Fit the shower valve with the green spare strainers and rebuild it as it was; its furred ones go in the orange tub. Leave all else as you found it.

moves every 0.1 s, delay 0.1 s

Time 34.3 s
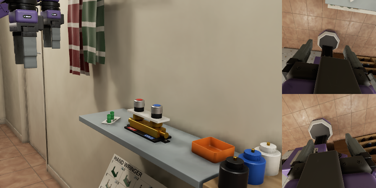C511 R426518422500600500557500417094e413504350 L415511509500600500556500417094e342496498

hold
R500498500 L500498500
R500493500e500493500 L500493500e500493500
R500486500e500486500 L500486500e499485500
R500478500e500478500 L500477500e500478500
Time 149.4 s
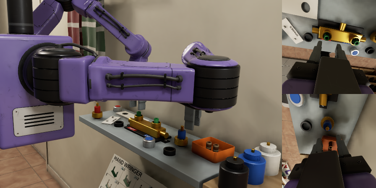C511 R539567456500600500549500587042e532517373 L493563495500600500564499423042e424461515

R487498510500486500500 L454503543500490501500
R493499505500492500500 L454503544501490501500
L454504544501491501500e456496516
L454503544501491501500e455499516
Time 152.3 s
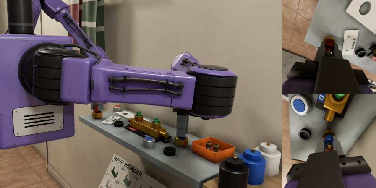C511 R535576459500600500536500593025e532522375 L455576529500600500585500447025e397460527

R500496500500500500490 L500494500500492500500
R500492500 L501488499500487500500
R499488499 L503480496500485500500
R499488499 L511474490500485500500
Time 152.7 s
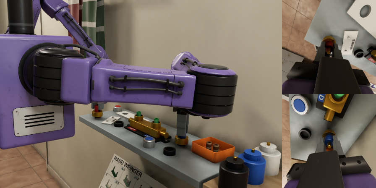C511 R535574459500600500536500593025e532521375 L455573528500600500590500456025e396458524

R499492499 L522472482500485500500e506490483
L534473474500485500500e518492481
L542476467500484500500e527493478
L546478463500484500500
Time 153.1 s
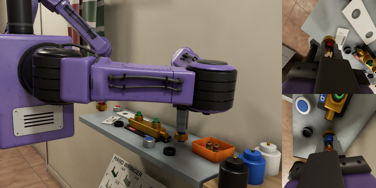C511 R535572459500600500536500593025e532520375 L464563522499600500596501474025e401454517

L548479461500484499500
L548480461499485499500
L548481461499485499500
L546484463499485499500e532505474
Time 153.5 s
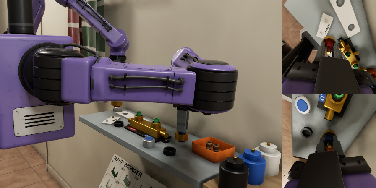C511 R535572459500600500536500593024e532520375 L481556509499600500600501493025e414453506

L542486466500485499500e530506475
R500499500 L535489473500484499500
L526491480500484500500
L516494487500487500500
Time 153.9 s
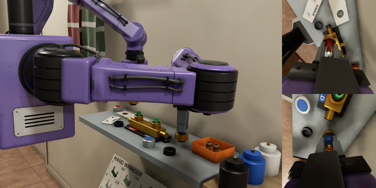C511 R535572459500600500536500593024e532520375 L496551498500600500599500513025e424455498

L508497494
hold
hold
hold
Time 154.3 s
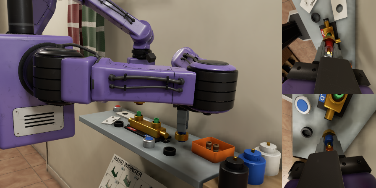C511 R535572459500600500536500593024e532520375 L500551496499600500598501521025e426456496

hold
hold
L499507500500500499500
L499514500
L499520500
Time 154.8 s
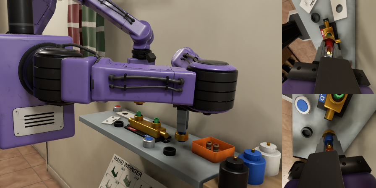C511 R535572459500600500536500593024e532520375 L500552496500600500598500521025e426456496

L499520499
L499518499
L499514500
L500510500
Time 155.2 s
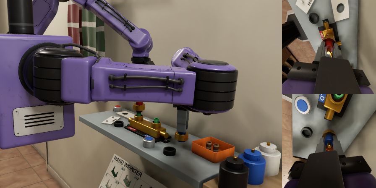C511 R535572459500600500536500593024e532520375 L499559496500600500598500521025e429458496

L500508500
L500507500
L499506500
L499504500
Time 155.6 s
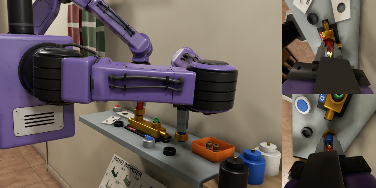C511 R535572459500600500536500593024e532520375 L499562496500600500598500521025e431459496

hold
L500501500
hold
hold
L500504500
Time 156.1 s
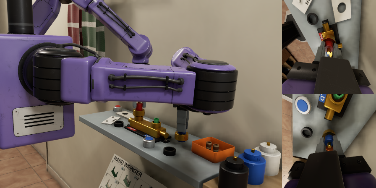C511 R535572459500600500536500593024e532520375 L499563496500600500598500521025e431459496

L500508500
L500511500
L500512500
L500511500
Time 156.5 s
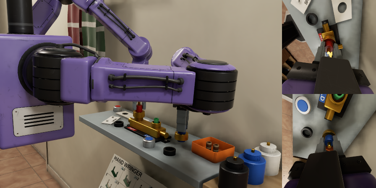C511 R535572459500600500536500593024e532520375 L499566496500600500598500521025e432460496

L500509500
L500508500
hold
L500504500
L500501500e499500503
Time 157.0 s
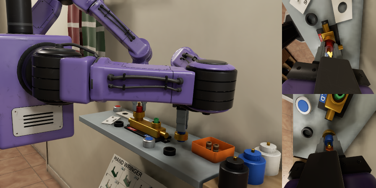C511 R535571459500600500536500593024e532520375 L499566496500600500598500521025e433460496

L500500500
L500500500500500500531
hold
hold
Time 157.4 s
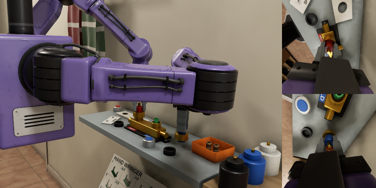C511 R535572459500600500536500593024e532520375 L499566496500600500598500521049e433460497

hold
L500501500
L499509500
L499517500
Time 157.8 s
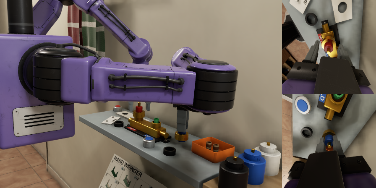C511 R535571459500600500536500593024e532520375 L499567496500600500598500521056e433460497

L499516500
L500509500
hold
hold
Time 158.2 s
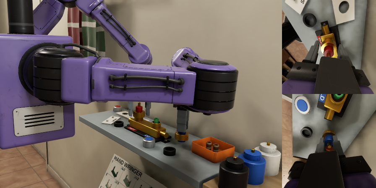C511 R535572459500600500536500593024e532520375 L499571496500600500598500521056e435462497

hold
L500499500500500500460
L500500500500500500460
L500500500500500500460
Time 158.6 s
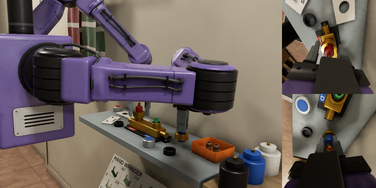C511 R535572459500600500536500593024e532520375 L499571496500600500598500521043e435462497

L500500500500500500490
L500500500500512500490
L500500500500534500490
L500500500500554500500e498507531
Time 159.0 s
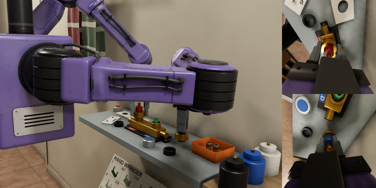C511 R535572459500600500536500593024e532520375 L499571496500600500600500506044e435462499

L500500500500564500500
L499500500499567500500
L499500500499567500500
L499500500500567500500e498517536
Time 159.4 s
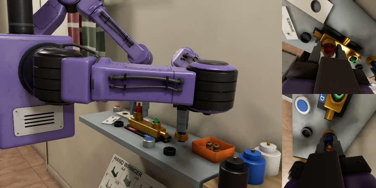C511 R535572459500600500536500593024e532520375 L499571496500600500573500432044e434466511

L499500500500567500500
L499500500500567500500
L499500500500567501500e499522530
L499500500500567501500
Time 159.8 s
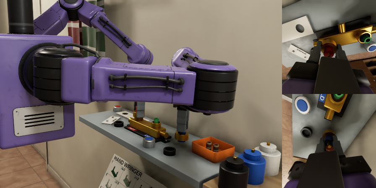C511 R535572459500600500536500593024e532520375 L499571496500600500499500400044e432473523

L499500500500567500500
L499500500500567500500e499525524
L499500500500566500500
L499500500500566500500e499526521
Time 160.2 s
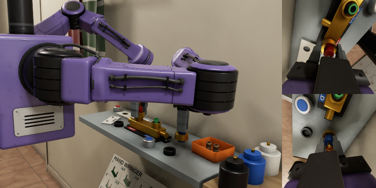C511 R535572459500600500536500593024e532520375 L499571496500600500425500434044e432481532

L499500500500567500500
L499500500500567500500e500526517
L500500500500567500500
L500500500500567500500
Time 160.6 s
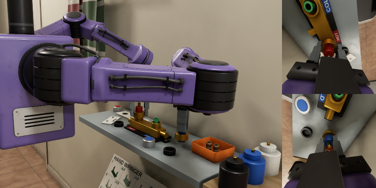C511 R535572459500600500536500593024e532520375 L499571496500600500401500510044e431490538

L500500500500567500500e500526512
L500500500500567500500
L500500500500567500500
L500500500500567500500e500521507
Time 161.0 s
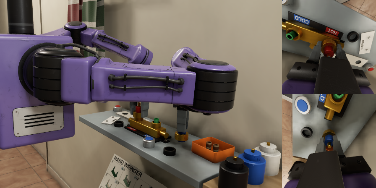C511 R535572459500600500536500593024e532520375 L499571496500600500441500581044e431499542

L500500500500567500500
L500500500500567500500e499524507
L500500500500567500500
L500500500500567500500e501525504
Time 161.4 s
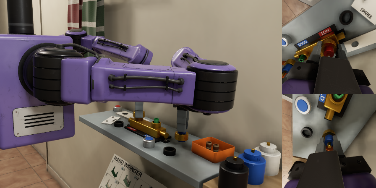C511 R535572459500600500536500593024e532520375 L499571496500600500520500598044e431507544

L500500500500567500500
L500500500500555500500
L500500500500532500500
L500500500500512500500
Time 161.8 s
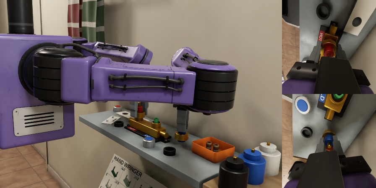C511 R535572459500600500536500593024e532520375 L499571496500600500577500564044e431513545

hold
hold
L500500500500477500512e499495500
L500500500500454500500
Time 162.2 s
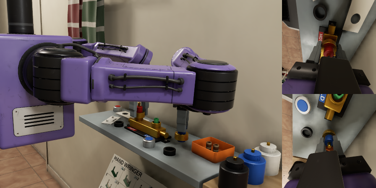C511 R535572459500600500536500593024e532520375 L499571496500600500574500567046e431512545

L500500500500437500500e500480497
L499499500500434500500
L499499500500433500500e500480496
L499499500500433500500
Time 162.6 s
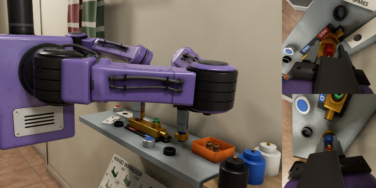C511 R535572459500600500536500593024e532520375 L499571496500600500504500600056e431505543

L500500500500433500500e501480494
L500500500500433500500
L500500500500433500500e501477491
L500499500500433500500
